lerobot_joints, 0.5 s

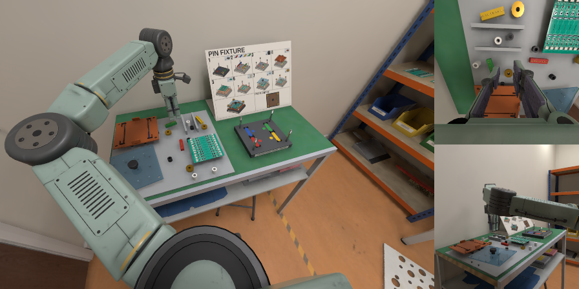R joints -48 103 81 82 78 101 45, 787 54 106, -1 -1 -100, -99 -15 1, 26. Torso joints 556. Base. Camera 233 -15 503, 66 -13 -74, -19 -98 0
{"j1.pos": -48.0, "j2.pos": 102.6, "j3.pos": 80.6, "j4.pos": 82.4, "j5.pos": 77.9, "j6.pos": 101.2, "j7.pos": 44.7, "grip.pos": 22, "t1.pos": 555.8, "forward.pos": 0.0, "left.pos": 0.0, "turn_left.pos": 0.0}

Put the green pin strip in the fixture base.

{"j1.pos": -45.4, "j2.pos": 99.6, "j3.pos": 85.3, "j4.pos": 73.4, "j5.pos": 82.0, "j6.pos": 97.3, "j7.pos": 39.8, "grip.pos": 22, "t1.pos": 555.8, "forward.pos": 0.0, "left.pos": 0.0, "turn_left.pos": 0.0}
